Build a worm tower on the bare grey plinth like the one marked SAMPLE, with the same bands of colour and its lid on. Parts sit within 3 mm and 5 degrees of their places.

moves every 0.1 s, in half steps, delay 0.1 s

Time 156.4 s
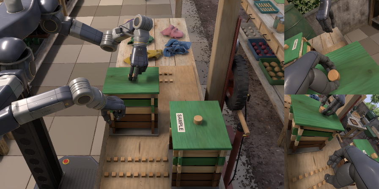C538 R466678440500600500573500568022t515528625i524565625m507565625r490540566l479539560e379635388 L483674505476597502495496600027t515475625i524434626m506434625r490457556l478458551e452666575

Lt500503500i500496500m500496500
Lt500508499i500490499m500491500r500502504l501502502
Lt500506499r500501503l500501503
Lt500504500r500502507l501502505
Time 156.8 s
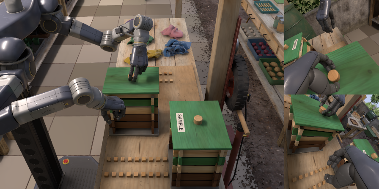C538 R466678440500600500573500568022t515528625i524565625m507565625r490540566l479539560e379635388 L483674505476597502495496600040t515481624i524427625m506427625r490458558l478459552e452666575

Lr500500504
L498496504r500500504l500500502
L496480503t500499500r500500502l500500502
L493464505r500500502
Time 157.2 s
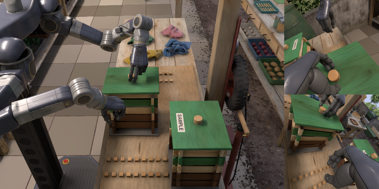C538 R466678440500600500573500568022t515528625i524565625m507565625r490540566l479539560e379635388 L483673505476597503495496600045t515484624i524423625m506424625r490459563l478460556e452666575

L474456527i500501500e507478526
L455452551r500501501l500500502e501474564
L443450565r500501501e495470583
L439450570r500501501l501500501e491460590
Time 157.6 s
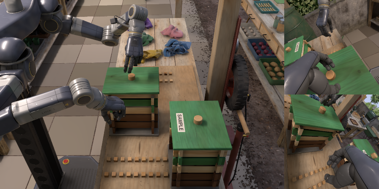C538 R466678440500600500573500568022t515528625i524565625m507565625r490540566l479539560e379634388 L476663512477597503495496600044t515483624i524424625m506424625r490459565l478461559e453662581

L439450570e484454591
L441450566e478446590
L445456557e474444581
L454464548e472452567
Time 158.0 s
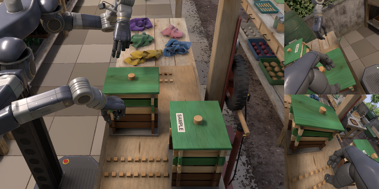C538 R466678440500600500573500568022t515528625i524565625m507565625r490540566l479539560e379635388 L464653526477597502495496600044t515483624i524424625m506424625r490460566l479461559e449652602

L474478529e483468536
hold
hold
hold
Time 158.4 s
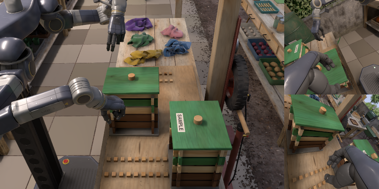C538 R466678440500600500573500568022t515528625i524565625m507565625r490540566l479539560e379635388 L459649531477597502495496600044t515483624i524424625m506424625r490460566l479461559e445645611

L497500501
hold
hold
L496500503
